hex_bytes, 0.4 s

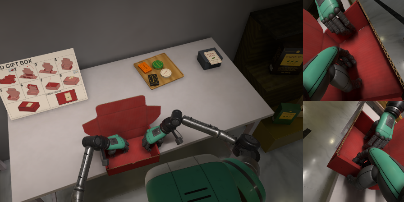R 25 1141 610, 0 100 -1, -96 0 -27, 22, tips 16 32 123, 21 67 125, 4 69 125, -12 69 121, -28 66 109. L -145 1156 587, -2 100 6, -89 1 -47, 40, tips 15 -19 124, 21 -74 125, 4 -73 125, -12 -74 122, -27 -76 109. Base. Camera 1174, 1 78 62, 100 -1 0

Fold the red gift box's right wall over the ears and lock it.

8047F77EE7A47FC804F128008477DC7FA7C67E57FE7D67F38007F48028007F3800800800800800800800BCD800800800800800800800800800800800800800800800800800800
